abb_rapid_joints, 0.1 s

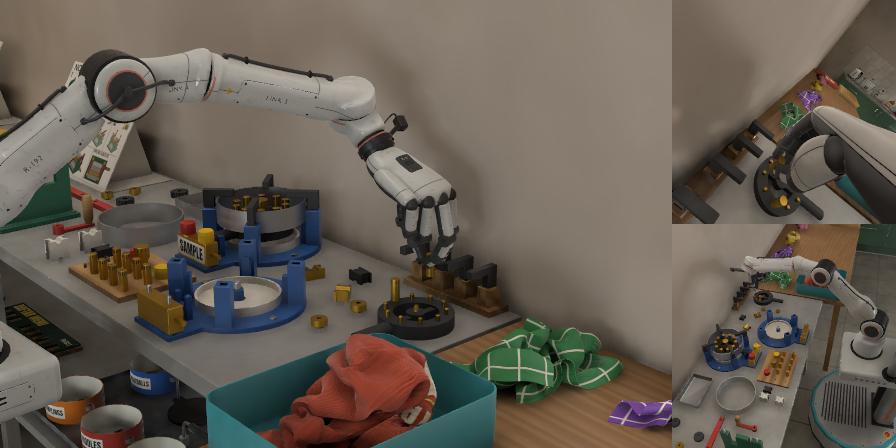R joints 14 48 58 -64 76 66, 777 -318 911, 4 -6 -100, 8 -99 7, 3, tips 21 54 176, 34 80 178, 9 76 178, -14 61 79, -31 59 72. Torso joints 437. Base. Camera -455 -1437 1513, 64 70 -31, 74 -68 -1
MoveAbsJ [14.3,47.7,58.0,-63.7,75.6,66.3], vmax, fine, tool0;
g_MoveTo 3.1;
Set_thumb [21.2,53.7,176.1];
Set_index [34.5,80.3,177.9];
Set_middle [9.2,75.9,177.8];
Set_ring [-14.2,61.1,79.5];
Set_little [-31.0,59.2,72.4];
Set_torso [436.5];
Set_base [0.0,0.0,0.0];

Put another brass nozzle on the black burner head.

MoveAbsJ [14.0,47.6,59.7,-64.9,74.2,68.7], vmax, fine, tool0;
g_MoveTo 0.0;
Set_thumb [23.3,69.6,171.0];
Set_index [31.7,68.9,173.5];
Set_middle [9.0,71.7,176.0];
Set_ring [-14.4,61.5,79.1];
Set_little [-30.3,59.0,72.9];
